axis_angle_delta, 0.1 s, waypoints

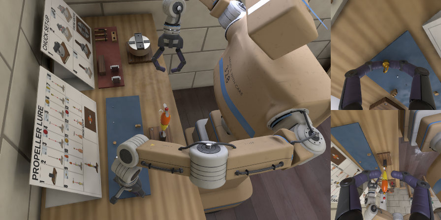R 317 -131 216, 11 49 -87, -97 24 1, 20, tips 0 -18 130, 0 19 131. L 516 235 17, 0 0 -100, 76 -65 0, 10, tips 0 14 129, 0 -13 130. Base. Camera 507 486 944, -17 -52 -84, -98 20 8

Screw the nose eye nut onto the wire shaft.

right position: 0.0 0.0 -0.1; rotation: 0.53 -0.13 -0.84 0.6; thumb: 0.0 0.1 0.0; index: 0.0 0.0 0.0
left position: -1.1 -0.8 3.4; rotation: -0.01 0.06 1.00 5.4; gripper: 0.0; thumb: 0.0 -0.5 -0.2; index: 0.0 0.7 -0.3
base: 0.0 0.0 0.0
